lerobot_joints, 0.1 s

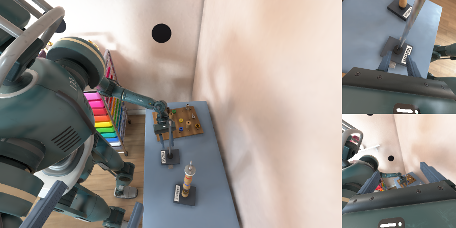R joints 35 47 23 120 -48 84 -17, 318 -230 1358, 13 99 -7, 99 -13 0, 110. L joints -11 30 -9 101 -113 63 -67, 362 188 789, 25 -65 -72, -93 -37 1, 40. Torso joints 476. Camera 427 -281 1626, -7 63 -77, 99 11 0
{"right_j1.pos": 35.1, "right_j2.pos": 46.9, "right_j3.pos": 23.0, "right_j4.pos": 120.0, "right_j5.pos": -48.1, "right_j6.pos": 83.8, "right_j7.pos": -17.1, "right_grip.pos": 100, "left_j1.pos": -10.9, "left_j2.pos": 30.0, "left_j3.pos": -8.6, "left_j4.pos": 101.5, "left_j5.pos": -112.8, "left_j6.pos": 63.2, "left_j7.pos": -66.7, "left_grip.pos": 36, "t1.pos": 475.9}

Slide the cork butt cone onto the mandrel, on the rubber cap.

{"right_j1.pos": 35.2, "right_j2.pos": 46.9, "right_j3.pos": 23.0, "right_j4.pos": 120.0, "right_j5.pos": -48.1, "right_j6.pos": 83.7, "right_j7.pos": -17.1, "right_grip.pos": 100, "left_j1.pos": -15.2, "left_j2.pos": 34.9, "left_j3.pos": -2.0, "left_j4.pos": 107.4, "left_j5.pos": -107.4, "left_j6.pos": 66.7, "left_j7.pos": -66.0, "left_grip.pos": 36, "t1.pos": 475.8}
